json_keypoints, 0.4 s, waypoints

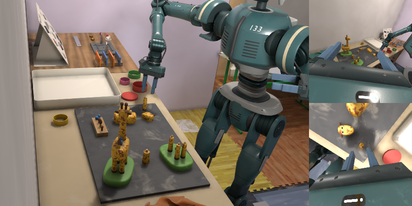R 310 -307 112, 21 10 -97, 45 -89 1, 36. L 299 296 403, 55 -83 -7, -83 -54 -13, 110. Base. Camera 1291 849 845, -59 -66 -46, -78 63 9
{"right": {"points": [285.1, -318.4, 228.4, 297.8, -281.8, 111.5, 322.8, -331.7, 111.9]}, "left": {"points": [232.5, 395.4, 411.2, 245.2, 260.5, 394.6, 353.0, 331.3, 411.1]}, "base": [0.0, 0.0, 0.000]}

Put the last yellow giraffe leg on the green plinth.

{"right": {"points": [297.6, -315.3, 172.9, 310.7, -279.3, 55.9, 335.2, -329.4, 56.4]}, "left": {"points": [232.8, 395.5, 411.1, 245.5, 260.7, 394.5, 353.3, 331.5, 411.0]}, "base": [-0.1, -0.1, 0.000]}
